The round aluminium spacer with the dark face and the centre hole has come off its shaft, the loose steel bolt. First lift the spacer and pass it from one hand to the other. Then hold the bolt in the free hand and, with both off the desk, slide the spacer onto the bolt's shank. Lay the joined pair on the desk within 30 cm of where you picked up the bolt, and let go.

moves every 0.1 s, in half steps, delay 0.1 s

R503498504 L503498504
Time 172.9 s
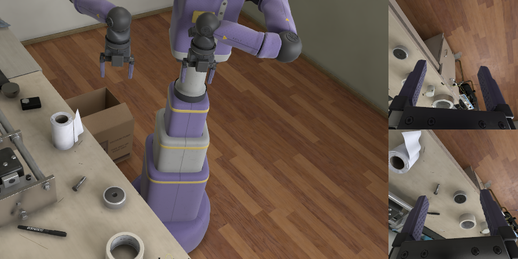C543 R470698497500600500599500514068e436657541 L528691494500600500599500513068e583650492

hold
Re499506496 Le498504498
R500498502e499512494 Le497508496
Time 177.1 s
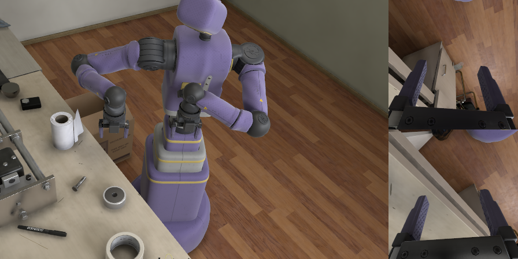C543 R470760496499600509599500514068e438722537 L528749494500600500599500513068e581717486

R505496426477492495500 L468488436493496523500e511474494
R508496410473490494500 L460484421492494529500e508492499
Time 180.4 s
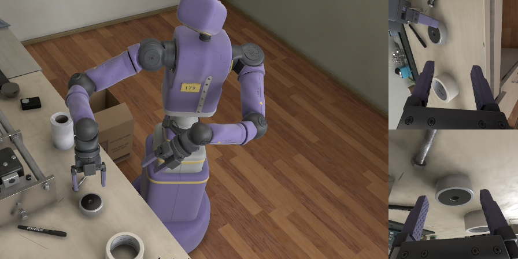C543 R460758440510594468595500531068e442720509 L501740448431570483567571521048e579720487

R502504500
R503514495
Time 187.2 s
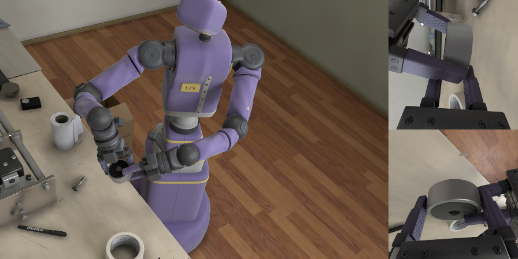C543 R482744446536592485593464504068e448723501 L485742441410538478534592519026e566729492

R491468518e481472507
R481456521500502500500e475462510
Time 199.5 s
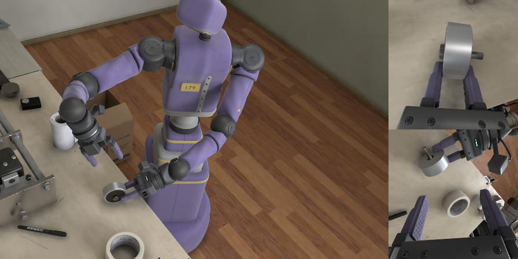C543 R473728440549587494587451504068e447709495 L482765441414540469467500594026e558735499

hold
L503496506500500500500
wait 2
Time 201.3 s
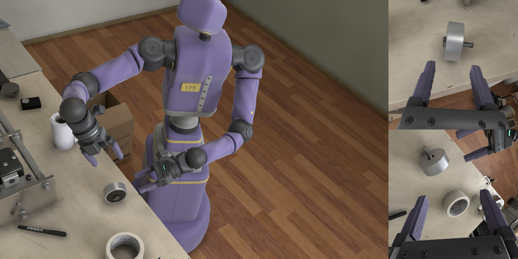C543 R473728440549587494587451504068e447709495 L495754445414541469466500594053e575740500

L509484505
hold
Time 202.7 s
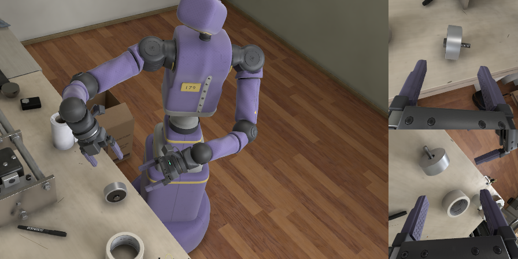C543 R473728440549587494587451504068e447709495 L497750446414541470467500594068e578739500

hold
hold
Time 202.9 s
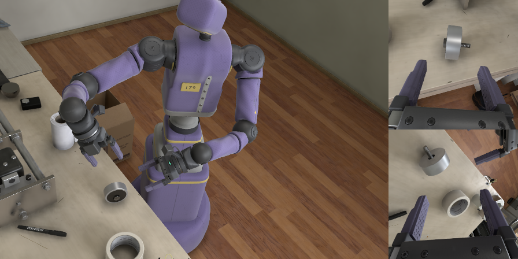C543 R473728440549587494587451504068e447709495 L497750446414541470467500594068e578739500

hold
hold
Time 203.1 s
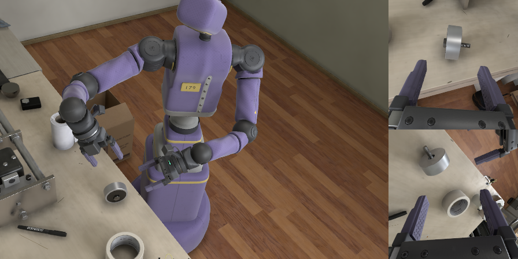C543 R473728440549587494587451504068e447709495 L497750446414541470467500594068e578739500

hold
hold
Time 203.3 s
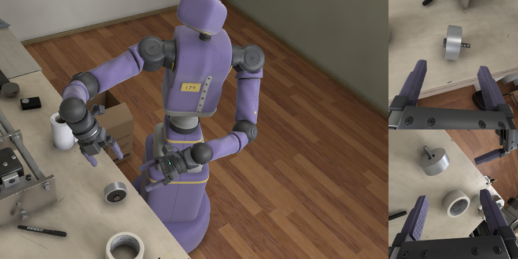C543 R473728440549587494587451504068e447709495 L497750446414541470467500594068e578739500

hold
hold
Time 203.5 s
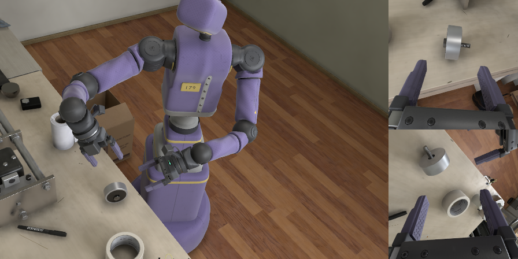C543 R473728440549587494587451504068e447709495 L497750446414541470467500594068e578739500

hold
hold
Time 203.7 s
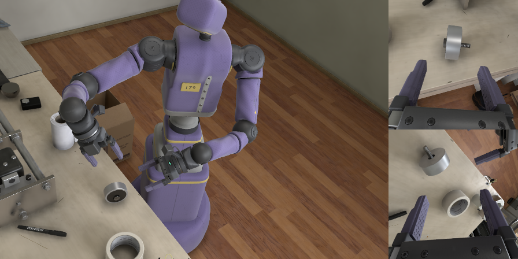C543 R473728440549587494587451504068e447709495 L497750446414541470467500594068e578739500

hold
hold
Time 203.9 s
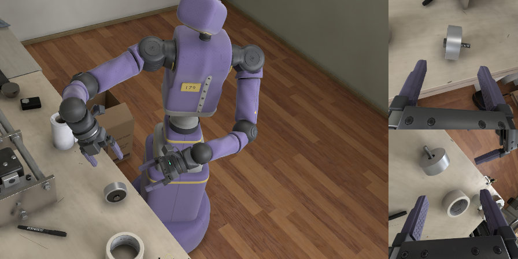C543 R473728440549587494587451504068e447709495 L497750446414541470467500594068e578739500

hold
hold
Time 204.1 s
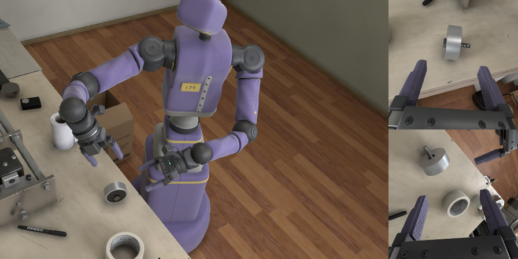C543 R473728440549587494587451504068e447709495 L497750446414541470467500594068e578739500

done
